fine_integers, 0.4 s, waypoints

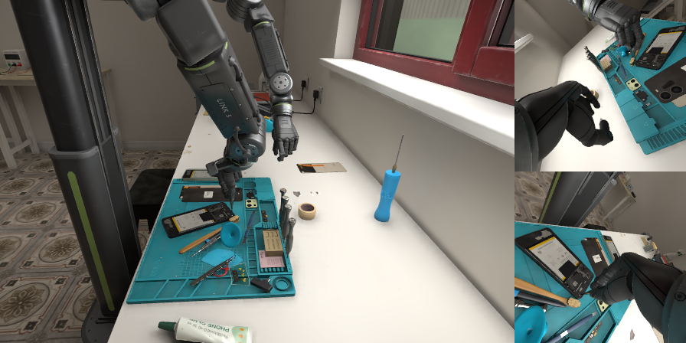R 301 -220 823, 10 4 -99, -48 88 -1, 1, tips 13 30 105, 19 40 105, 6 47 106, -8 35 52, -18 33 47. L 434 -70 845, -6 0 -100, -13 99 1, 14, tips 14 -21 91, 14 -59 92, 5 -37 63, -8 -33 55, -18 -33 50. Base. Camera 324 -808 1180, 6 89 -45, 100 -6 2
30101,-21980,82262,-7511,29385,244,91,1295,2974,10495,1904,3953,10471,586,4697,10581,-831,3469,5162,-1826,3331,4659,43371,-7042,84546,1958,-30785,-39,1441,1402,-2061,9057,1423,-5853,9184,537,-3671,6254,-804,-3341,5543,-1810,-3279,4973,0,0,0

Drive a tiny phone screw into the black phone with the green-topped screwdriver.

30049,-21717,82214,-779,30287,-154,0,1366,3348,10393,1892,3910,10472,560,4421,10491,-834,3476,5155,-1812,3331,4652,43406,-7025,84547,1960,-30775,-33,1423,1402,-2045,9057,1360,-5788,9200,538,-3672,6264,-808,-3349,5494,-1781,-3229,4993,-5,-7,2
